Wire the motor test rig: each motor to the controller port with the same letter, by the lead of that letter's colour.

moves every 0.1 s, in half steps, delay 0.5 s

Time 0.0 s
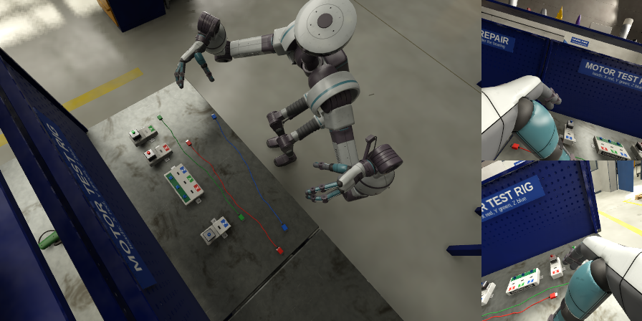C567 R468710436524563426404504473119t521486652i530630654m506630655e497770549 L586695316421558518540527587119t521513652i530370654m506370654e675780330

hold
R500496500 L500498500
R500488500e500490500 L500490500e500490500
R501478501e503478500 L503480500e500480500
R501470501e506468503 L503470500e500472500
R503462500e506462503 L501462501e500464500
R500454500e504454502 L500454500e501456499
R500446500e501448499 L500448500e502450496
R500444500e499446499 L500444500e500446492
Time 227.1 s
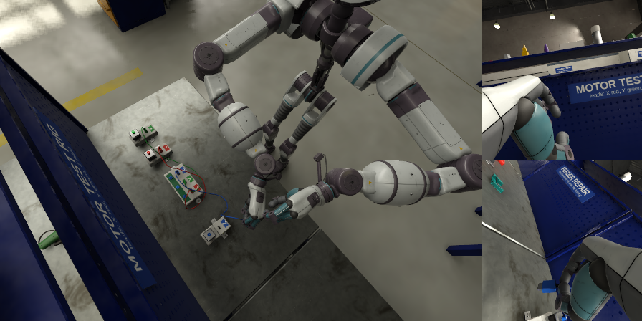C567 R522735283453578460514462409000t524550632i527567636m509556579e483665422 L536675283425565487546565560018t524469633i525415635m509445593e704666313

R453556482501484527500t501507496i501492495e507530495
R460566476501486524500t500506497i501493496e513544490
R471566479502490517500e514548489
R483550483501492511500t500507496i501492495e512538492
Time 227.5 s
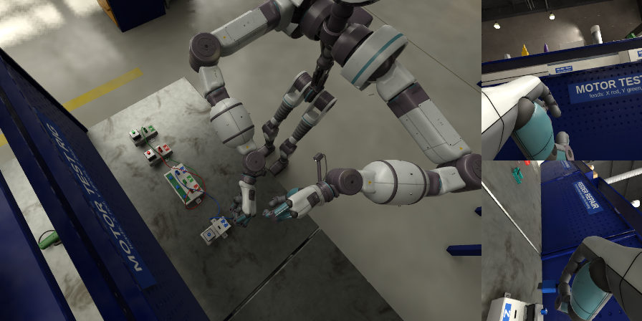C567 R512733283442567454533469411000t525550633i528567636m509556579e481660424 L536675283425565487546565560018t524469633i525415635m509445593e704666313

R489524491i501491495e507518495
Rt500506497i501493496
hold
hold
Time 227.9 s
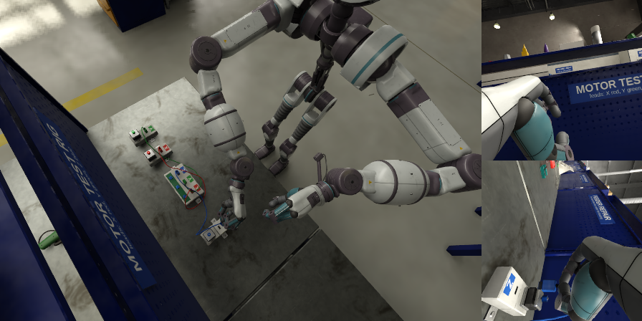C567 R501744279435555448549479416000t525550633i528567636m509556579e482665423 L536675283425565487546565560018t524469633i525415635m509445593e704666313

hold
R503504500500512503500
R504506498499524504500
R508508499499530504500t501507497e530524473
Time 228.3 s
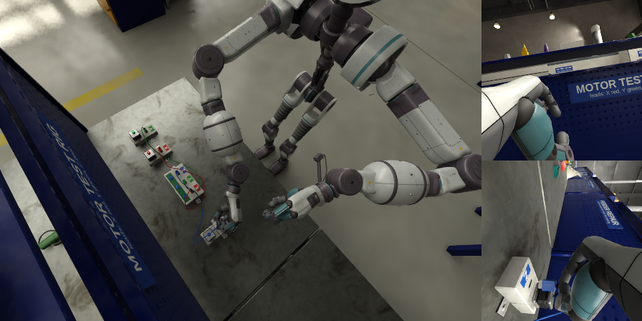C567 R498751277434552446553482417000t524550633i527567636m509556579e484670422 L536675283425565487546565560018t524469633i525415635m509445593e704666312

R507508501502532504500t501508496i502491495e529538477
R506508502502532504500t501510495i502490494e533538475
R504510501500530503500t502511494i503488493e533542478
R503506500500518503500t502513493i503487492e522538489
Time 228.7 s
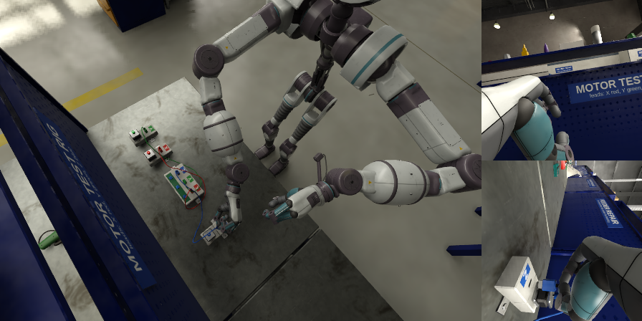C567 R498751277430551450549483415000t524550633i527567636m509556579e486671419 L536675283425565487546565560018t524469633i525415635m509445593e704666312

Rt501514492i501485491
Rt500512493i499487492e502516504
R500500500t502509496i502490494m500500499
Rt501506497i501492496
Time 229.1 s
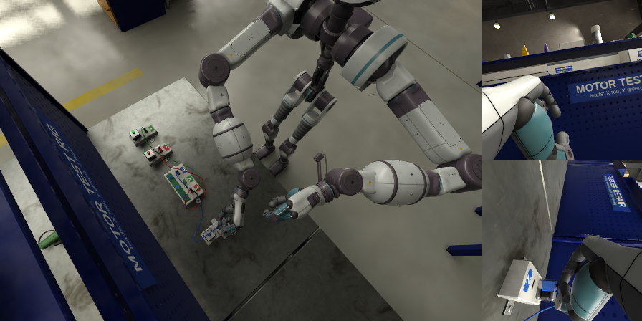C567 R499752278421550465532484406000t525551633i528567636m509556579e491677416 L536675283425565487546565560018t524469633i525415635m509445593e704666312

hold
Ri501492495
Rm500500501
hold
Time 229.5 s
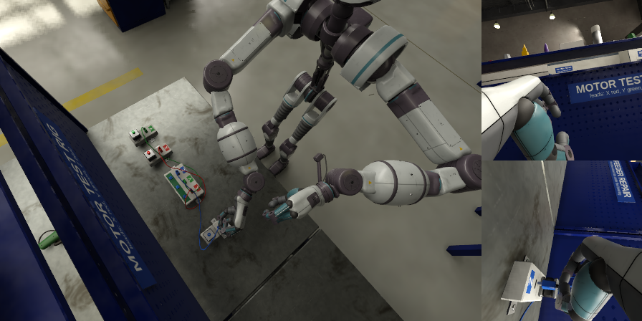C567 R499753278418549471524484404000t524551633i528567636m509556579e493682415 L536675283425565487546565560018t524468633i525415635m509445593e704666313

hold
hold
hold
hold
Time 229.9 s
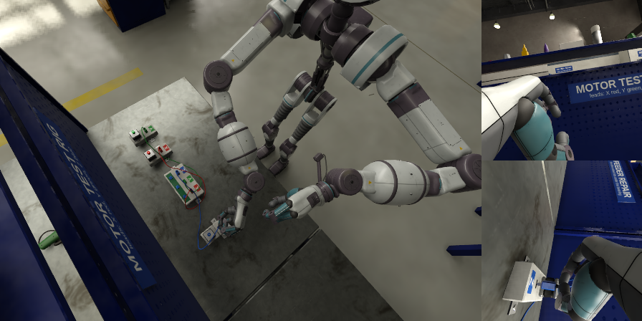C567 R499753278418549471524484404000t524551633i528567637m509556578e494683415 L536675283425565487546565560018t524469633i525415635m509445593e704666313

hold
hold
hold
hold
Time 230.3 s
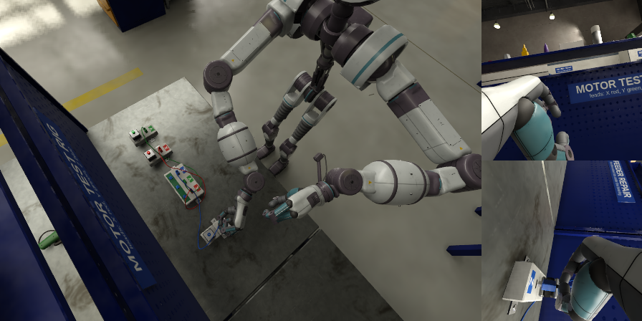C567 R499753278418549471524484404000t524551633i527567637m509556579e494683415 L536675283425565487546565560018t524469633i525415635m509445593e704666313

hold
hold
hold
hold
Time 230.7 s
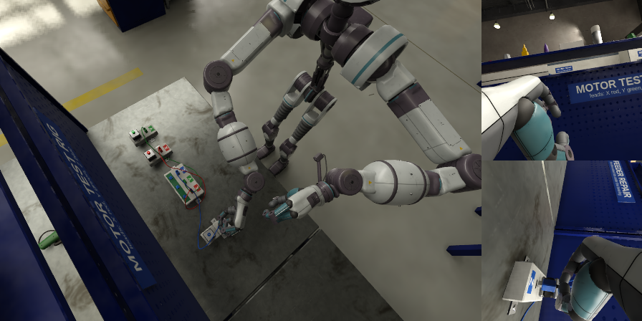C567 R499753278418549471524484404000t524551633i527567637m509556579e494683415 L536675283425565487546565560018t524469633i525415635m509445593e704666313

hold
hold
R499500502502486501500
R500498503504472501500
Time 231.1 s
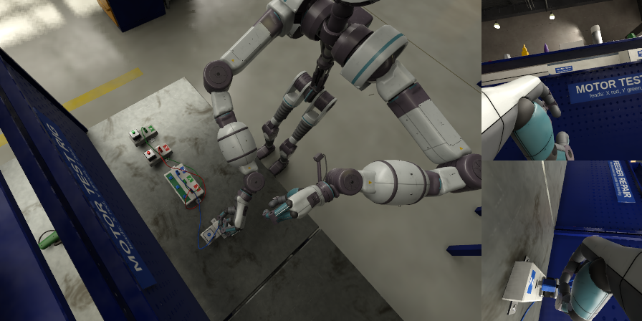C567 R499753278418549471524484404000t524551633i527567637m509556579e494683415 L536675283425565487546565560018t524469633i525415635m509445593e704666313

R496498505507466501500t502508496i502491495
R499500504507464501500t502509495i502490494e466468526
R499500504507462501500t502511495i503489493
R499500502507462501500t502512494i503487492
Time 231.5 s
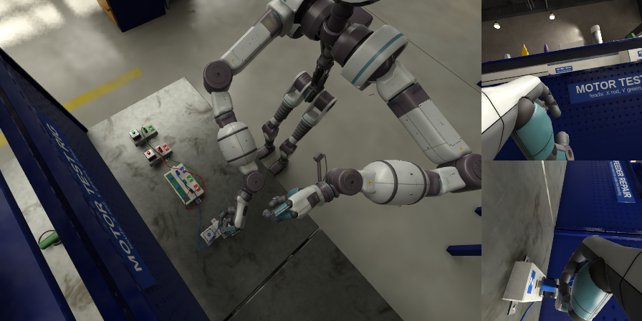C567 R499753278418549471524484404000t524551633i527567637m509556579e494683415 L536675283425565487546565560018t524469633i525415635m509445593e704666313

R499498502507464501500t502514493i502486491
R497500503507466501500t501515491i501484489
R499500502504478501500
hold
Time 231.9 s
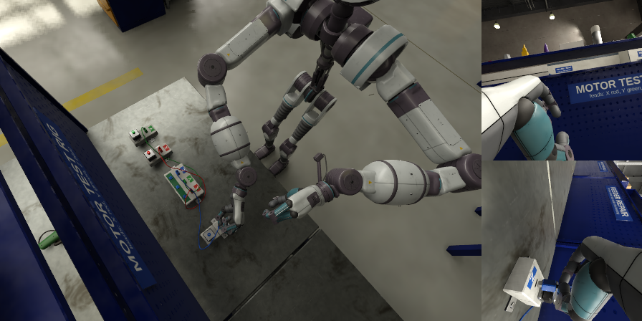C567 R499753278425549456545489412000t524551633i528567637m509556579e487678421 L536675283425565487546565560018t524469633i525415635m509445593e704666313

Rt502513492i502485490
Rt500509495i500489493m500500499
Rt500507496i500492495
hold
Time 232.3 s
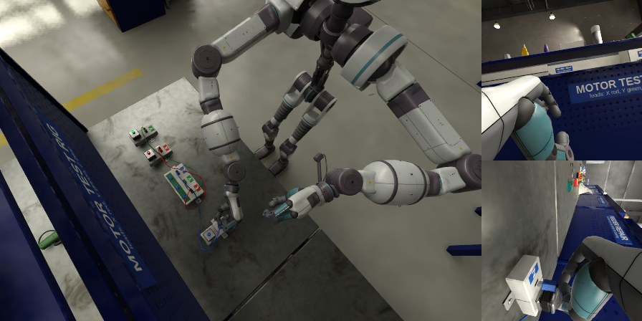C567 R500753278439551439568494427000t524551633i528567637m509556579e481673426 L536675283425565487546565560018t524469633i525415635m509445593e704666313

hold
Rm500500501
hold
hold
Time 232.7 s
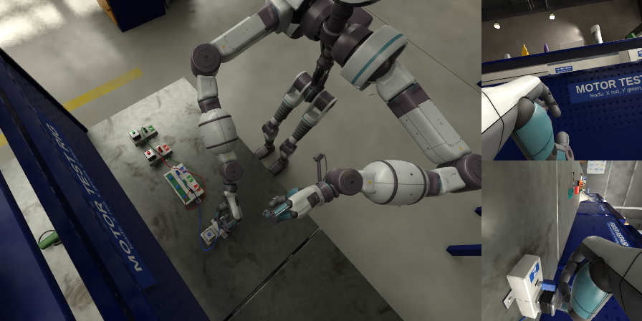C567 R500753278440551439569494428000t524551633i527567637m509556578e481673426 L536675283425565487546565560018t524469633i525415635m509445593e704666312

R503502500497498503500
R506504499495498506500
R503506497495498506500
R501506493496498505500
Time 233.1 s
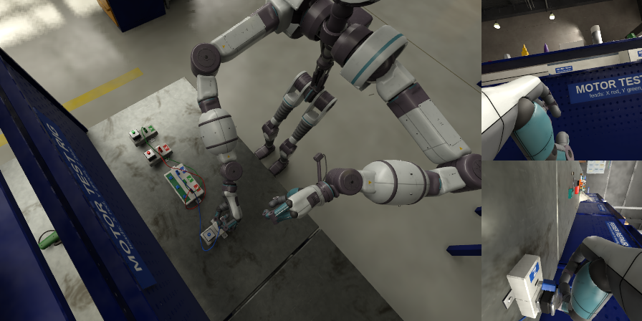C567 R500753278440551439569494428000t524551633i527567637m509556578e481673426 L536675283425565487546565560018t524469633i525415635m509445593e704666313

R499504492
R499504492499496502500
R498502493500494500500
R495504496501492498500
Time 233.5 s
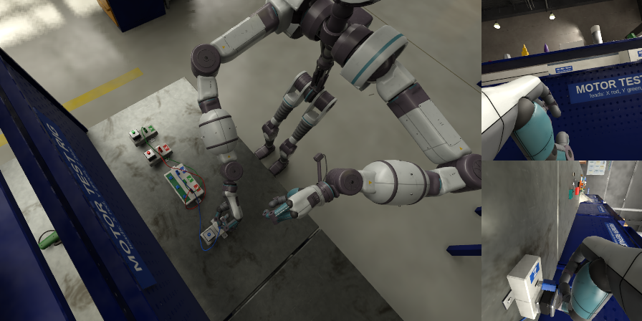C567 R500753278440549437570495429000t524551633i527567637m509556579e481675427 L536675283425565487546565560018t524469633i525415635m509445593e704666312

hold
hold
hold
hold
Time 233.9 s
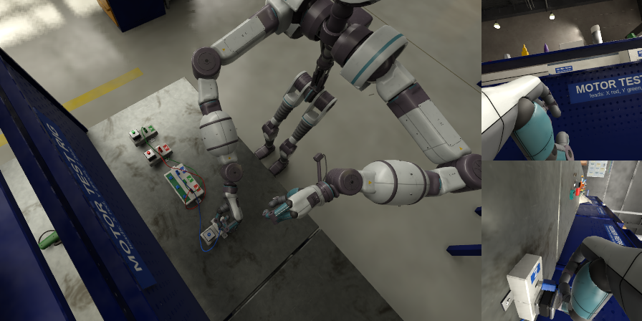C567 R500754276440547435571495430000t524551633i527567637m509556579e482678427 L536675283425565487546565560018t524469633i525415635m509445593e704666313

hold
R503502503497492503500
R505502504494482508500
R503504505491478508500t502508496i502491494
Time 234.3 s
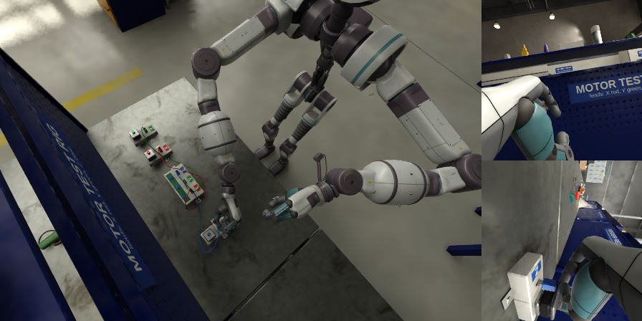C567 R499754275442547434574495432000t524551633i527567637m509556579e482679427 L536675283425565487546565560018t524469633i525415635m509445593e704666313

R502502504491478508500t502510495i502489493
R502502504492476507500t502511494i503488492
R502502504493478505500t502512493i503486491
R497504503497486503500t502514492i502485490
